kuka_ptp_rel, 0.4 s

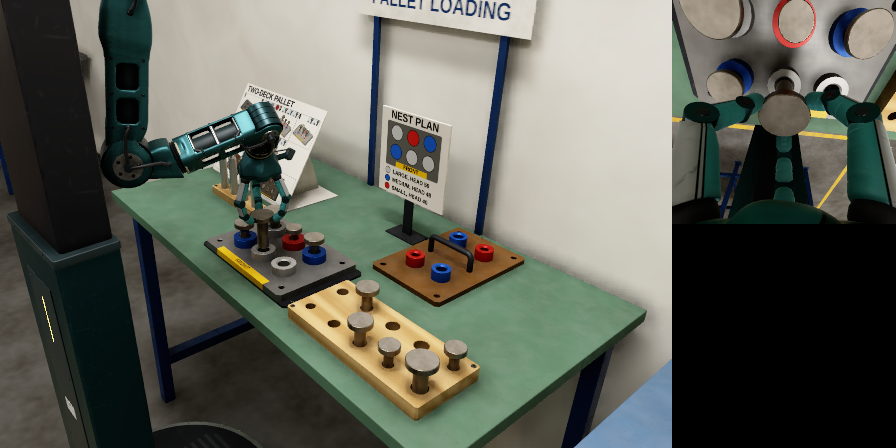R joints 23 -16 124 41 -101 104, 296 -14 952, 0 0 -100, -44 -90 0, 49, tips 0 -32 152, 29 17 152, -28 16 152. Torso joints 841. Base. Camera -387 -977 1511, 62 65 -45, 73 -68 1

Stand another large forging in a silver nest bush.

PTP_REL {A1 -0.24, A2 -0.43, A3 -4.15, A4 -0.54, A5 3.63, A6 -2.84}
GRIP(34.0)
